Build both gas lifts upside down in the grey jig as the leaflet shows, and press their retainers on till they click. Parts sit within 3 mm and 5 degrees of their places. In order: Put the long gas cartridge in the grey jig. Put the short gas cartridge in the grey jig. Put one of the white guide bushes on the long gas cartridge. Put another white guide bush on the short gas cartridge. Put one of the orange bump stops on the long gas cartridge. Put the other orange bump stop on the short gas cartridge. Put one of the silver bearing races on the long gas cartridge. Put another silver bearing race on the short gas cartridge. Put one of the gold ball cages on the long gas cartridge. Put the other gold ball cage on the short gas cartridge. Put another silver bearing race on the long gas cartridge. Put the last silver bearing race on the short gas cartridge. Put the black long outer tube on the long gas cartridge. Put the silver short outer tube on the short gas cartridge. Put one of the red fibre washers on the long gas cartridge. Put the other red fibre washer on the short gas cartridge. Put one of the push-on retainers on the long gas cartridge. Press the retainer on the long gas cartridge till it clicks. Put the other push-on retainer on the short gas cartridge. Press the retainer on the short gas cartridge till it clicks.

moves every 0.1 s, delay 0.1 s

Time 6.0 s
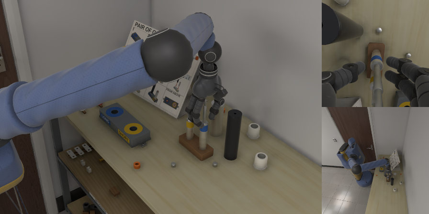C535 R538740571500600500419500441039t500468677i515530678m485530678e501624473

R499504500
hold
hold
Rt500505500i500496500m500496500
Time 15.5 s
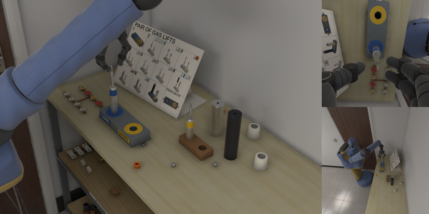C535 R455710625497600500419498441039t500468677i515530678m485531678e486599522

R532487483
R541495477500500499500e507503469
R546502475e509506469
R547506474e510509470
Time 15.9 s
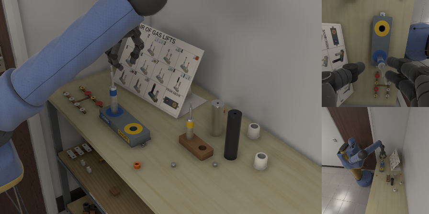C535 R471708617497600500419498441040t500468677i515530678m485531678e488600510

R548507474e510511472
R548508474500500498500e509511473
R548508474e509511474
R547508474e508511477
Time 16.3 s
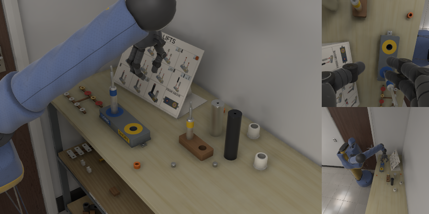C535 R492712605498600500419498441040t500468677i515530678m485531678e492604498

R548509474e508512479
R549509474500500498500e507513480
R547509475e507512482
R545508476e506512484
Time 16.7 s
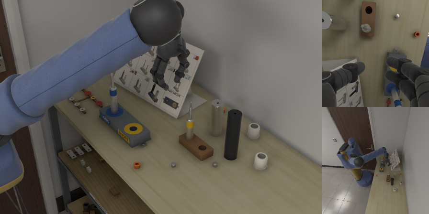C535 R512716594498600500420499441040t500468677i515530678m485531678e495609488

R541507478500501498500e505510487
R530507483
R518505490
R507508496
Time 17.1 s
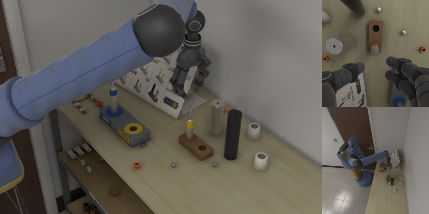C535 R526719587499600501419500441040t500468677i515530678m485531678e496612483

R501510500
R498507501
hold
R498498500
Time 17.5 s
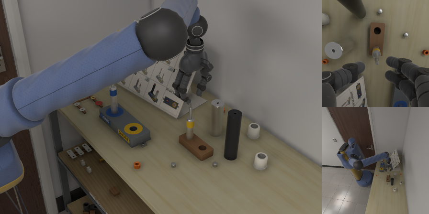C535 R527723587500600500419500441040t500468677i515530678m485531678e497614484

hold
R499500500
R499511500
R498525500
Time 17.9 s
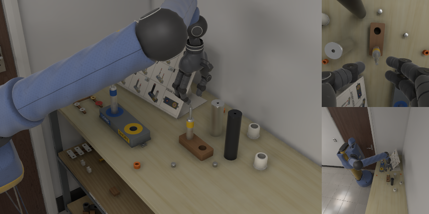C535 R527724587500600500419500441040t500468677i515530678m485531678e498615484

R498538500e511519505
R499544500e512521505
R498543500
R498537500e515529501
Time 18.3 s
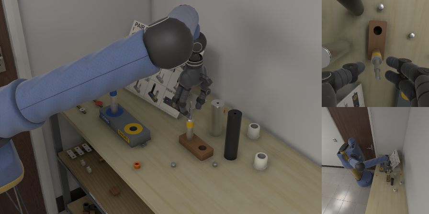C535 R527742587500600500419500441040t500468677i515530678m485531678e502623486

R498526500e513528499
R499516499e510523498
R498506500e505512498
R498500500e503506500
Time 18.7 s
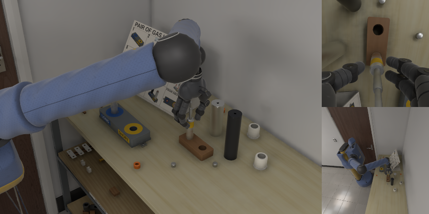C535 R527751586500600500419500441040t500468677i515530678m485531678e506631485

hold
Rt500504500i500495500m500496500
Rt500505500i500494500m500495500
Rt500505500i500494500m500495500
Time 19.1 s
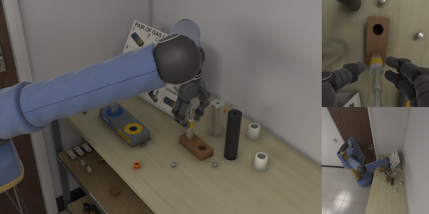C535 R527750587500600500419500441033t500471677i515527678m485528678e506631485

Rt500505500i500494500m500495500
Rt500505500i500494500m500495500
Rt500505500i500494500m500495500
Rt500505500i500494500m500495500
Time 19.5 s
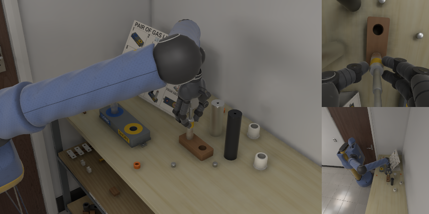C535 R527750587500600500419500441021t500477677i515520679m485522678e506631485

Rt500501500i500499499m500495500
Rm500499500
Rt500506498i500494498m500496499
Rt500512496i500489497m500493497
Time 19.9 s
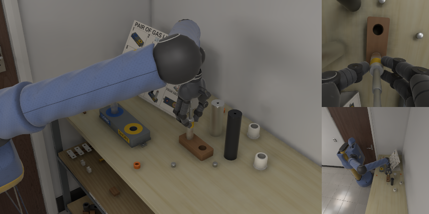C535 R527750587500600500419500441019t500478677i515519678m485520678e506631485

Rt500512496
Rm500493497
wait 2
R499488500
R499478500
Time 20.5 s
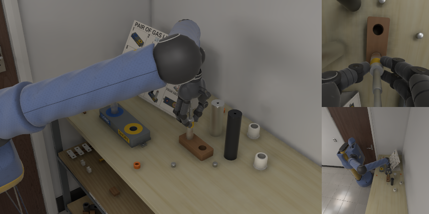C535 R527750587500600500419500441017t500479677i515518678m485519678e506630485

R498473501t500512496m500493498
R495473501t500513495i500489496m500491497
R485473502t500515494i500488496m500490497
R473475504i500487495m500489496
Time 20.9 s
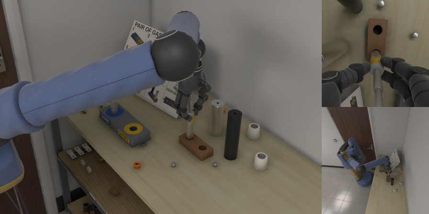C535 R526740587500600500419500441017t500479677i515518678m485519678e504626483

R460478507e494488503
R450482509e494487506
R445486510e495489508
R445488511e496492510
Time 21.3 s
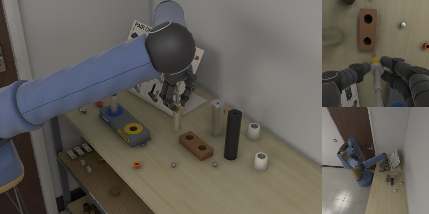C535 R509733590501600500419501441017t500480677i515518678m485519678e501620485

R444491511e497493513
R444493511e497493516
R446495511e498494518
R451499510e499497518
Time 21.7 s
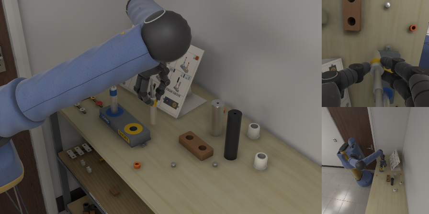C535 R486730594501600500419501441017t500480677i515518678m485519678e499616491

R462504508e501501516
R475510505e503506512
R488513502e505510507
R495514501e506511504
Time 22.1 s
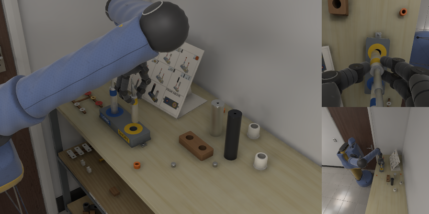C535 R473733597501600500419501441016t500480677i515518678m485519678e500616497

R498508500500500501500e504508501
Re502504499
hold
hold
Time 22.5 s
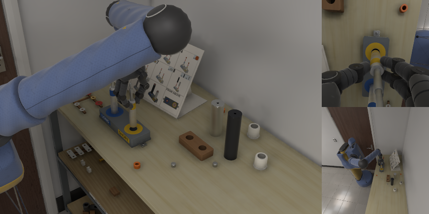C535 R472737597500600500419500441016t500480677i515518678m485519678e500618498

R500500501500500501500
R501503501499500502500
R500505501
R499505501
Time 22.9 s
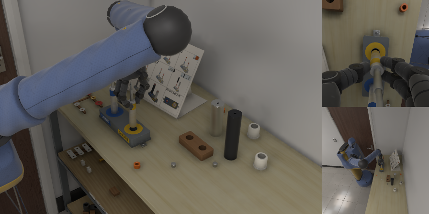C535 R473738597498600499419498441016t500480677i515518678m485519678e501619499

R498506500500500500500
R499507500
R499509500
R499511500
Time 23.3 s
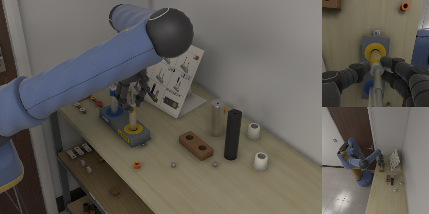C535 R473742598498600499419498441016t500480677i515518678m485519678e503622500

R498512500
R498513500
R498512500e503507502
R499509500
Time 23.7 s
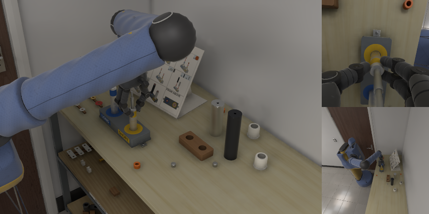C535 R473748597498600499419498441016t500480677i515518678m485519678e504625501

R499504500
hold
hold
R499501500t500518493i500485495m500487495
R499500500t500514494i500488496m500490496
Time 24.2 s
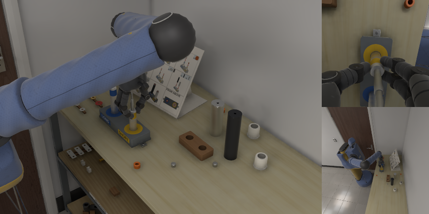C535 R473748598498600499419498441016t500480676i515518678m485519678e504625501

R499499500t500505498i500496499m500496499
Rt500499500i500501500m500501500
Rt500498500i500502500m500502500
Rt500497500i500503500m500503500
Rt500496500i500504500m500504500
Rt500491500i500510499m500509500
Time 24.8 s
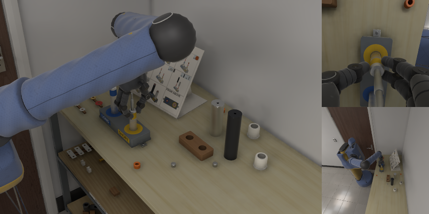C535 R473748598498600499419498441022t500477676i515521678m485522678e504625501

Rt500493500m500507500
Ri500505500m500504500
hold
R498497500
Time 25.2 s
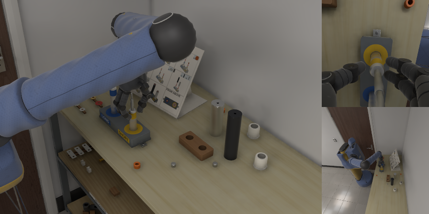C535 R473748598498600499419498441037t500469676i515530678m485529678e504625501

R499486500
R499473500
R499459500e490480489
R498452500t500495500i500505500m500505500e487476488
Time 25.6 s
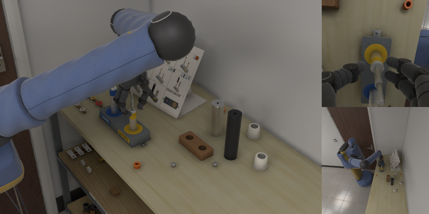C535 R473741598498600499419498441038t500469676i515529678m485529678e501620498

R499455501t500492500i500508500m500508500e488478488
R501463501500501500500
R509469500501503500500
R519472500502505500500m500502500
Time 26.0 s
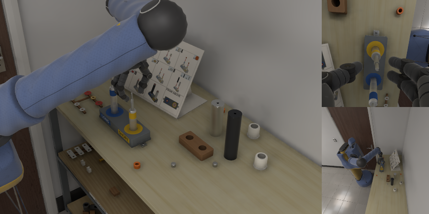C535 R474724598498600500419498442052t500462676i515536678m485536678e497612493

R533481500504506501500
R546490499505508501500e505512476
R555498498505510500500e507515475
R557502498506511500500e507518477
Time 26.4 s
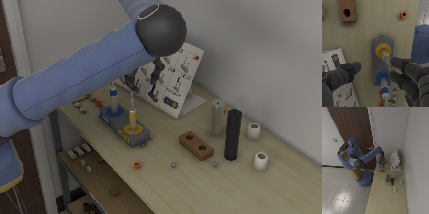C535 R489717597496600506413500451053t500461676i515537678m485537678e498615484

R557504499507512500500e508521477
R557505499507513499500
R556505499507513499500
R556507498508514499500
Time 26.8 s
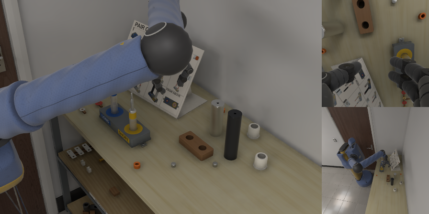C535 R514719597497599516406503467053t500461676i515537678m485537678e501623476

R557508498508514500500e507522482
R556508499508514500500
R556508500508514499500
R555510499508514499500
